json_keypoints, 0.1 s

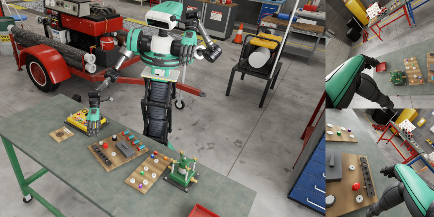R 623 -252 135, 8 9 -99, 96 25 10, 96, tips 15 -12 123, 21 106 124, 4 106 125, -13 107 122, -28 104 102. L 537 213 643, 0 0 -100, -100 0 0, 96, tips 15 12 123, 21 -106 124, 4 -106 125, -13 -107 122, -28 -104 102. Base. Camera 1711 315 1103, -82 -13 -55, -20 98 7
{"right": {"points": [613.2, -262.0, 253.8, 566.9, -265.8, 128.9, 678.7, -237.3, 140.4], "thumb": [15.0, -12.0, 123.1], "index": [21.1, 105.7, 124.2], "middle": [3.9, 106.3, 125.3], "ring": [-12.5, 106.7, 121.6], "little": [-28.2, 104.4, 102.2]}, "left": {"points": [537.5, 212.9, 762.8, 479.3, 212.9, 642.9, 595.3, 212.9, 642.7], "thumb": [15.1, 12.0, 123.1], "index": [21.1, -105.7, 124.2], "middle": [4.0, -106.2, 125.3], "ring": [-12.5, -106.9, 121.5], "little": [-28.1, -104.4, 102.2]}, "base": [0.0, 0.0, 0.000]}

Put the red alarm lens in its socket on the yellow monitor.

{"right": {"points": [624.8, -224.8, 250.9, 574.0, -240.9, 128.8, 682.6, -200.4, 133.3]}, "left": {"points": [537.0, 212.6, 763.2, 478.8, 212.6, 643.3, 594.8, 212.6, 643.1]}}
